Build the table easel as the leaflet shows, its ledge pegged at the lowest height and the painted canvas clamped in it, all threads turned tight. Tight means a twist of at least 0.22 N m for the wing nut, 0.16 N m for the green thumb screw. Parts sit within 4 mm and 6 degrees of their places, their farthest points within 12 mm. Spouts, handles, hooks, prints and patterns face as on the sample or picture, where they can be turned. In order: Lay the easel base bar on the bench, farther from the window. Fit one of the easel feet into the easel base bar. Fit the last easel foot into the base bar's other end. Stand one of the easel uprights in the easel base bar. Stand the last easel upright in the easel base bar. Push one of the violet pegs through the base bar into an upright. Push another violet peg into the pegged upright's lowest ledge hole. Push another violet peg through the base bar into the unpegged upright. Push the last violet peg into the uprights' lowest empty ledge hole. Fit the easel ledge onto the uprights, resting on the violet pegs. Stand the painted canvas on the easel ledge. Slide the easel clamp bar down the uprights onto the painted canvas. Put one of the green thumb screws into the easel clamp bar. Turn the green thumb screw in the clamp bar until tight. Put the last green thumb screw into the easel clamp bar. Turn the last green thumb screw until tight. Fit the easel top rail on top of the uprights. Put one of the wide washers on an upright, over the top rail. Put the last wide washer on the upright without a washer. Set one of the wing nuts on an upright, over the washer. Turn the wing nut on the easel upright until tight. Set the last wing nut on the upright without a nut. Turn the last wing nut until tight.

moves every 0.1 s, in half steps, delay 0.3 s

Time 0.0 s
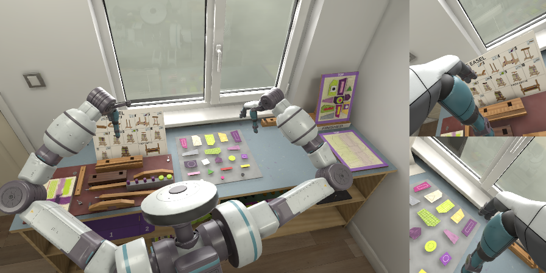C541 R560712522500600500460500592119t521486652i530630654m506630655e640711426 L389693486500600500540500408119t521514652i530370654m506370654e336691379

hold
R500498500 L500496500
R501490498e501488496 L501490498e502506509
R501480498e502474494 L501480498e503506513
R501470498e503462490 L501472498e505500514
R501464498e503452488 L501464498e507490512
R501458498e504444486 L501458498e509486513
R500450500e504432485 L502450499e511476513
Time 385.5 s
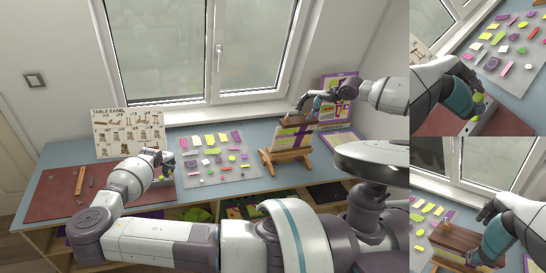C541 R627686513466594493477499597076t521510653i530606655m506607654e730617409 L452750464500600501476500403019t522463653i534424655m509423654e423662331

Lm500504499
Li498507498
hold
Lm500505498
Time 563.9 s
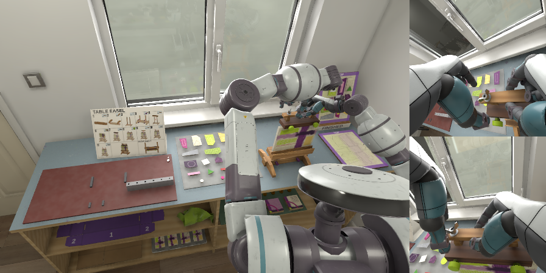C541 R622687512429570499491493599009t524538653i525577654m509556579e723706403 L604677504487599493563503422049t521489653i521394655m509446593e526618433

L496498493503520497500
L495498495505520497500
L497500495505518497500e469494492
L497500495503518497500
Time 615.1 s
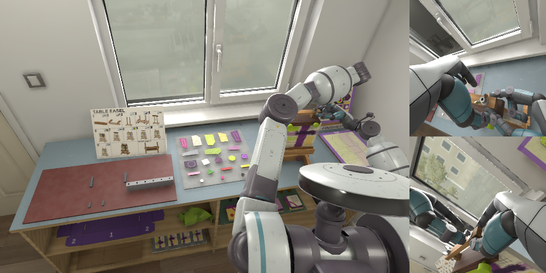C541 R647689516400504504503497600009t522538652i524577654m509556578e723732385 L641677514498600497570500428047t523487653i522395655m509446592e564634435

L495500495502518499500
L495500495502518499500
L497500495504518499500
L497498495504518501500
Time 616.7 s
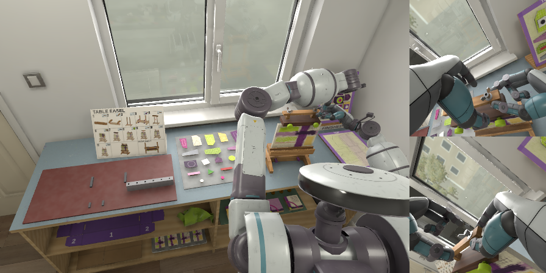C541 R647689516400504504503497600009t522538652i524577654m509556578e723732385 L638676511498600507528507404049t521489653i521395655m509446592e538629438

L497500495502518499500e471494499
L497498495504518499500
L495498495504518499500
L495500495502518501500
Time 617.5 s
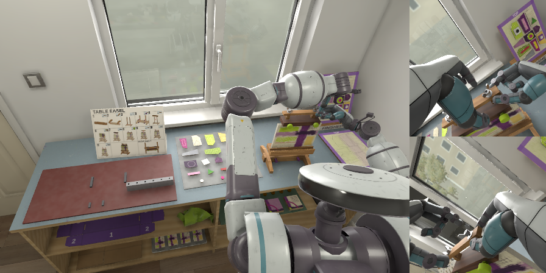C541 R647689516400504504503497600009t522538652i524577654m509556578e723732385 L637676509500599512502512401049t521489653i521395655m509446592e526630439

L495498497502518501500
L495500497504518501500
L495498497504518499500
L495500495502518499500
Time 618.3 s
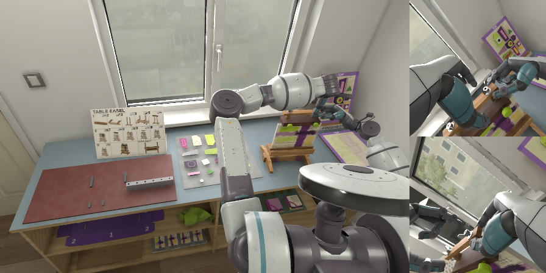C541 R647689516400504504503497600009t522538652i524577654m509556578e723732385 L635675508504599516477516404049t521489653i521395655m509446592e515633439

L498520499
L499516502
hold
L502500499
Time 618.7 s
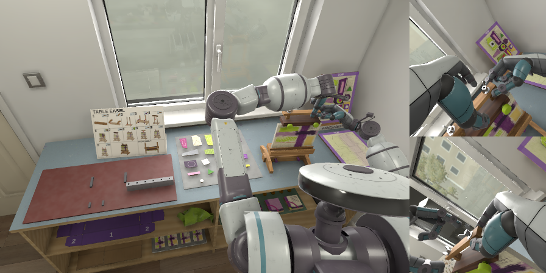C541 R647689516400504504503497600009t522538652i524577654m509556578e723732385 L635676507505598517467517407049t521489653i521395655m509446592e512634439

L501500498
L500502500
L500510500
L502518501
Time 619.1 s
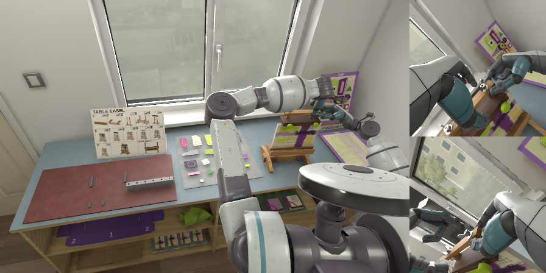C541 R647689517400504504503497600009t522538652i524577654m509556578e723732385 L635678507505599516467517407049t521489653i521395655m509446592e512635439

L513516506
L527508509e526502505
L537502502e532494502
L536500489
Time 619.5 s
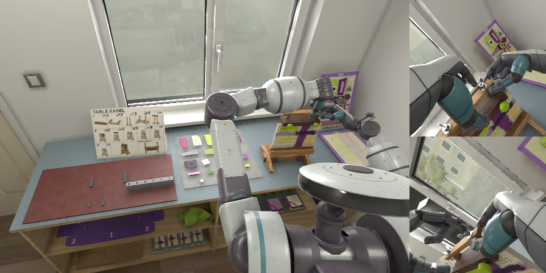C541 R647689516400504504503497600009t522538652i524577654m509556578e723732385 L635680507505599516467517407049t521489653i521395655m509446592e511636439

L527500476
L518498470
Rt505532488 L505500464
L493500465i501503500
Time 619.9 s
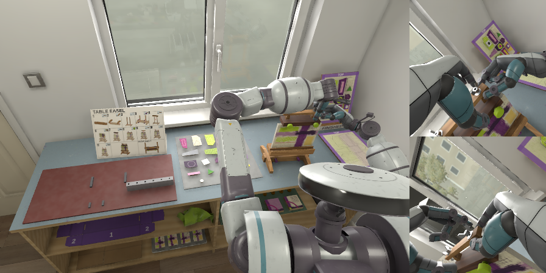C541 R648689516400504503503497600009t522537652i524577654m509556578e723732385 L641681507505599516467517407049t521489653i521394655m509446592e517636440

L478500473
L469500483i501505500e465494493
L463500498e463494492
R502500501 L462500511
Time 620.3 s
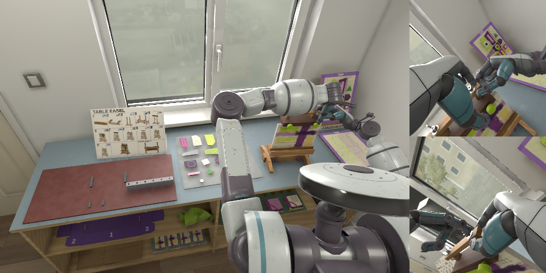C541 R648689516400504503503497600009t523537652i524577654m509556578e723732385 L642681501505598516467517407050t521489653i521392654m509446592e517635440

L469500523i499503500
L477502531
L492500537i498499500
L505502536
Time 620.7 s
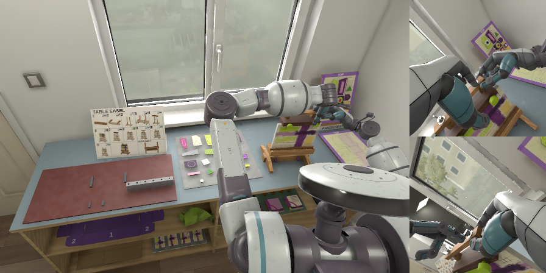C541 R647689516400504504503497600009t523538652i524577654m509556578e723732385 L635681500505598516467517407048t521489653i523397655m509446592e509635439

L521502528i498496500e526502505
L532502519i499495500e534498505
L538500504i499494500e534494503
L537500491i500494500
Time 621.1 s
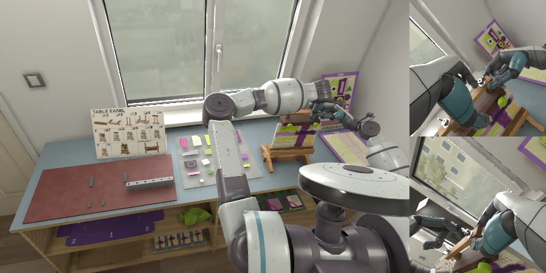C541 R647689517400504504504497600009t523538652i524577654m509556578e723732385 L634681506505599516467517407046t521489653i522400655m509446592e510637439

L533502478
L522500471
L509500465i501501500
L497500464i502503500
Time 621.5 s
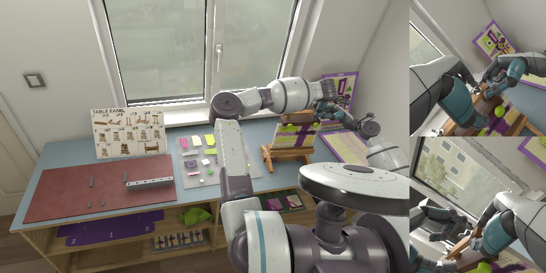C541 R648689516400504504503497600009t523538652i524577654m509556578e723732384 L640681508505599516468517407049t521489653i520393655m509446592e517636440

L483500471i502504500
L472500480i502506500
L464500495i501506500e463494492
L461500506i500507500
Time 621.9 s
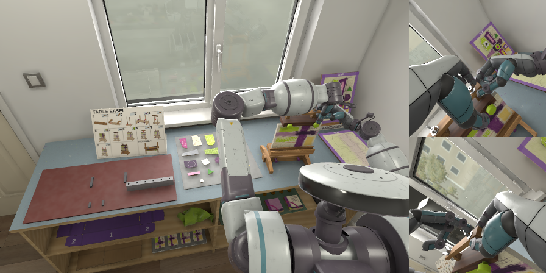C541 R648689516400504503503497600009t523537652i524577654m509556578e723732384 L643681501505599516468517407051t521489653i520389654m509446592e517635440

L466500520
L473500530
L488502536i498500500
L501502535i498498500
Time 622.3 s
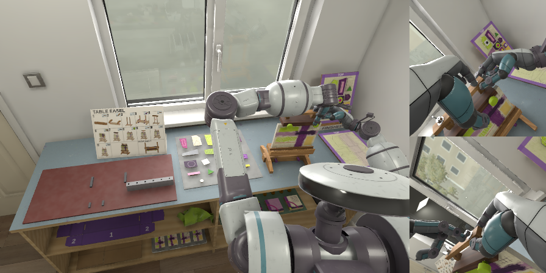C541 R647689516400504504503497600009t523538652i524577654m509556578e723732385 L637681499505598517467517407049t521489653i523395654m509446592e511635439

L517502529i498496500
L525500521i498495500e528498503
L522500510i499494500
Li500494500
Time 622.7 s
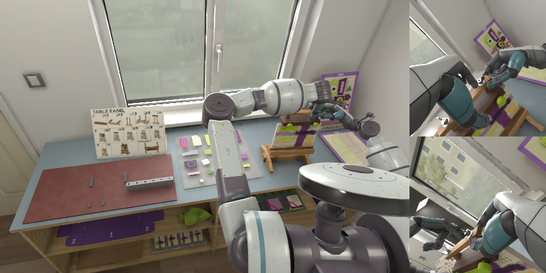C541 R647689517400504504504497600009t523538652i524577654m509556578e723732385 L634681505505599516467517407046t521489653i522400654m509446592e510637439

Li500495500
Li501496500
hold
L504502501
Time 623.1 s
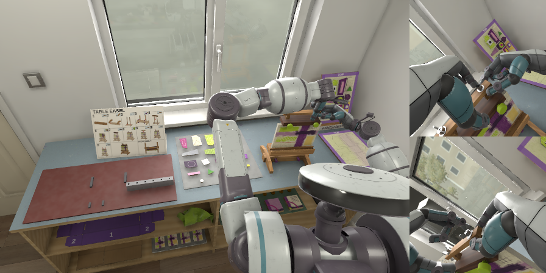C541 R648689516400504504503497600009t523538652i524577654m509556578e723732385 L637681508505599516468517407049t521489653i520395654m509446592e514636440

L517502498
L529500493i501499500
L533500484i501500500
L528500474
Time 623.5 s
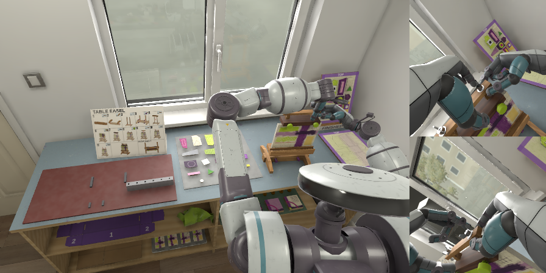C541 R648689516400504504503497600009t523538652i524577654m509556578e723732385 L637681508505599516468517407050t521489653i521393654m509446592e514637440

L513500466i502502501
L499500465i502503501e489488495
L485500469i501505501
L475500477i501506500
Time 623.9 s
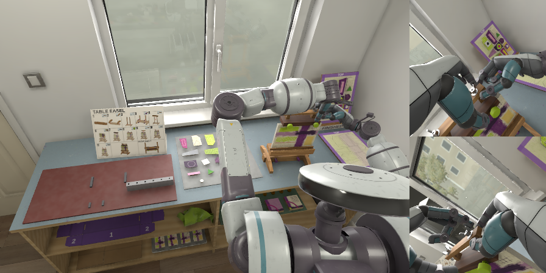C541 R648689516400504503503497600009t523537652i524577654m509556578e723732385 L642681506505599516468517407051t521489653i521391654m509446592e518636440

L465500491i500507500
L462500502
L465500515i499505500
L472500528
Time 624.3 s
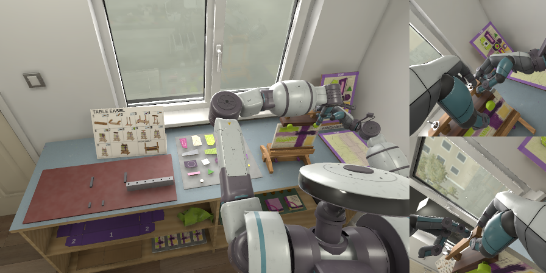C541 R648689516400504503503497600009t523537652i524577654m509556578e723732384 L641681499505598517467517407051t521489653i522391655m509446592e515635439

L484500535i498500499e494504500
L498500537e506502502
L514502533i498496499e520500503
L524502525i498494500
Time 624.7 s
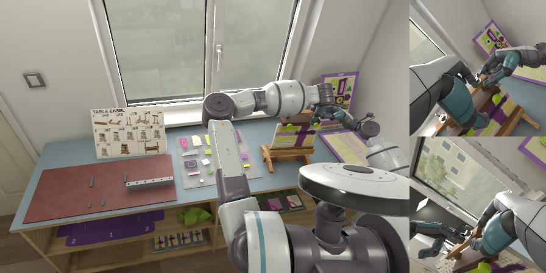C541 R647689516400504504504497600009t523538652i524577654m509556578e723732385 L633681502505599516467517407046t521489653i523400655m509446592e509636439

L534502513i499493500
L539502500i500493500
L537500485
L530500475i501497500
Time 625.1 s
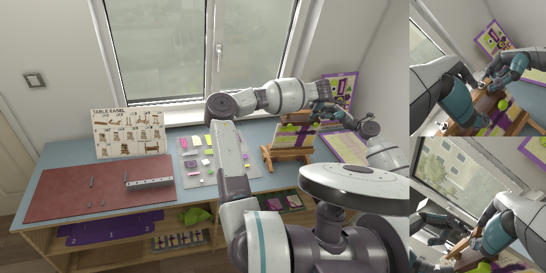C541 R648689517400504504504497600009t523538652i524577654m509556578e723732385 L635681508505599516467517407046t521489653i521399654m509446592e512636440

L517500467i501499501
L505500464i501501501e493492496
L490500466i501504501e479486492
L478500473e471494494
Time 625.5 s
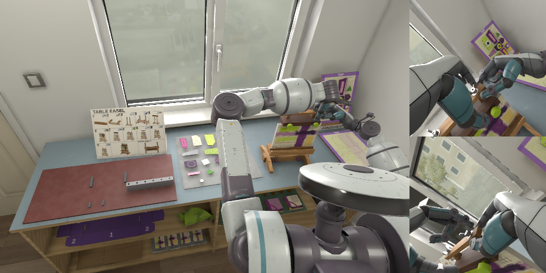C541 R648689516400504503503497600009t523537652i524577654m509556578e723732384 L642682506505599516468517407051t521489653i520391654m509446592e518637440

L467500485i501507500e464498495
L461500498i501507500e462500494
L461500512500500500500i500508500
L469500525i499505500
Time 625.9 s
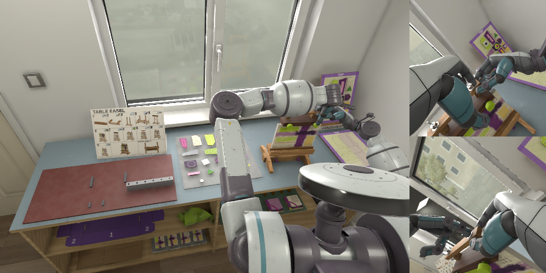C541 R648689516400504503503497600009t523537652i524577654m509556578e723732384 L641682500505598517467517407052t521489653i521389655m509446592e515635440

L481500532
L494500538
L510502534i498497500
L521502528i498495500
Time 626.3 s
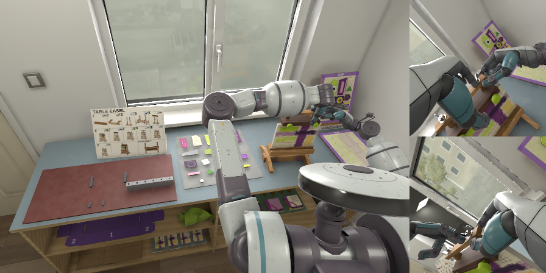C541 R647689516400504504504497600009t523538652i524577654m509556578e723732385 L634682501506598517466518408047t521489653i523398655m509446592e509636439

L531502515i499494500e534498505
L534500505i500493499e534492503
L523494500
L508488500i501496499
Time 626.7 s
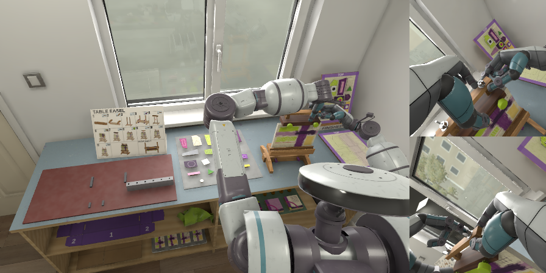C541 R648689517400504504504497600009t523538652i524577654m509556578e723732385 L635682507505598516467517407046t521489653i521400655m509446592e511637440

L499478502i501498500
L498472501
L500478500i501501501
Li500502501
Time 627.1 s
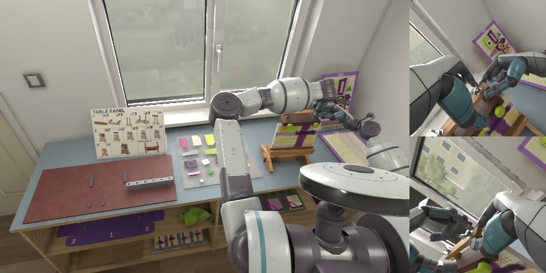C541 R648689516400504504503497600009t523538652i524577654m509556578e723732384 L639680508505598516467517407050t521489653i520392654m509446592e516636440

Li500503500
Li500502500
Lt500499500
L502500501498496499500t501495494i500503496
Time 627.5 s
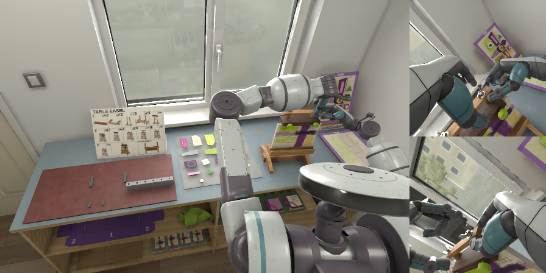C541 R648689516400504504503497600009t523538652i524577654m509556578e723732384 L639677509505598517467517407049t521489653i521394654m509446592e516635440

L501500502498490499500t502491486i501507491
L503502505496486499500t502489481i502509486
L504502507494482500500t502492486i503509485
L506502510494476500500t501492493i503509490
L505502512493474502500t500491498i502509495e542488499
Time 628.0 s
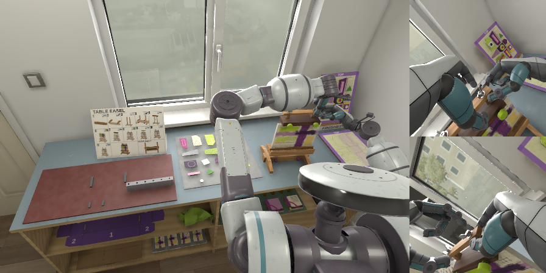C541 R648689516400504504503497600009t523538652i524577654m509556578e723732384 L639677509505599516471517406038t523481644i522401648m509446592e518635440

L503504511493472502500t500490499i501510498e542486497
L504502509491472502500t500494500i501510500e542490497
L504504509492472500500t500497500i500505500e544494499
L503502511494474500500t500496500i500505500
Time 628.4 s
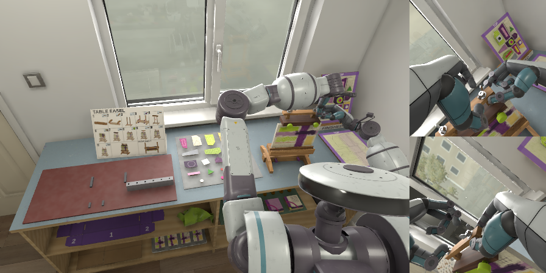C541 R648689516400504504503497600009t523538652i524577654m509556578e723732385 L640677511503599511487511401021t524471633i525413636m509446592e526633440

L503504511493474502500t500503499i500502499
L503504511493474502500t501496498i502509497m500500498
L506502510494476500500t500501500i500501500m500500501
L504502509494478500500t500497501
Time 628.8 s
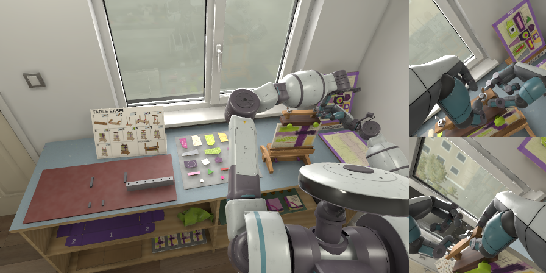C541 R648689516400504504503497600009t523538652i524577654m509556578e723732384 L640678512501600506505506400012t524465633i526420635m509446592e532632440

L502502507496484501500t500497501
L501502504498488501500t501496498i501504498m500500499
L502500501499480502500t501490495i502511495m500501496
L500502500500472500500t500499500i500500501m499500500
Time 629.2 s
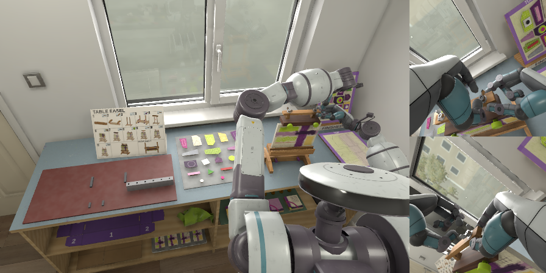C541 R648689516400504504503497600009t523538652i524577654m509556578e723732384 L641679515500600500524500403009t524464633i526423635m509446593e542633439

L502512499500480500500i499495503m500500501
L500522500t499504503
L498526499e496522507
L500524500t500498501i500501500e494528509
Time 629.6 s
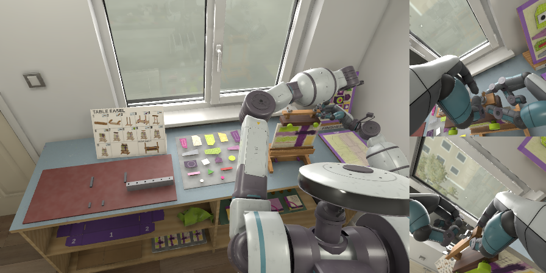C541 R648689516400504504503497600009t523538652i524577654m509556578e723732384 L641679515500600500536500407000t525457630i528430632m509446591e546633439

L500516500t500498500e498522508
R501498502
R501498504 L502500494i500501500
L501498490
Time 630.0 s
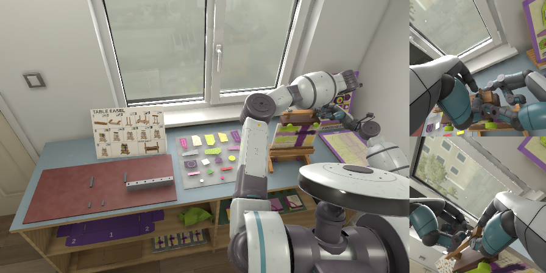C541 R647689516400504504504497600009t523538652i524577654m509556578e723732385 L641684515500600500539500408006t524460633i526423636m509446593e546637440

L501500490
hold
R501498502 Li501503499
Li501504498
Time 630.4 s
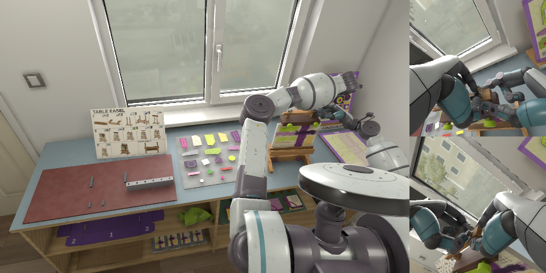C541 R648689517400504503503497600009t523537652i524577654m509556578e723732385 L641684514500600500539500408004t524458633i526423636m509446593e546638441

L502502499500502500500
L502500501500516500500i500505498
L502500501500532500500
L500500500500548500500i501505498
L500500500500558500500i501505498e438508506
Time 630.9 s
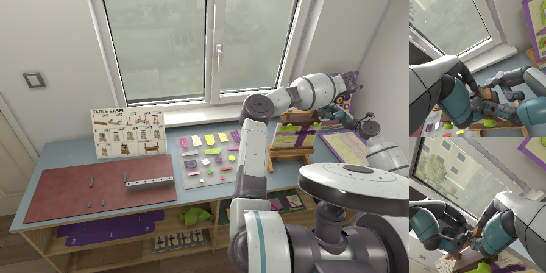C541 R648689517400504503503497600009t523537652i524577654m509556578e723732385 L641684514500600500538500407004t524458633i527423636m509446593e546638441

L502500501501564498500
L504500499501566498500i501506498
L504502499501566498500
L504502499501564498500e455528507
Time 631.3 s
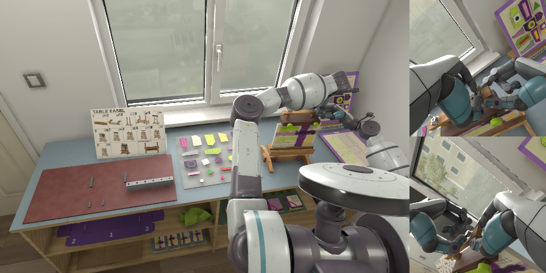C541 R648689517400504503503497600009t523537652i524577654m509556578e723732385 L641684515499600500498500400004t525459633i526424636m509446592e534640442

L505502497499564498500
L505502497498566499500
L505502497498566499500i501506498
L507502498501566498500e490540506
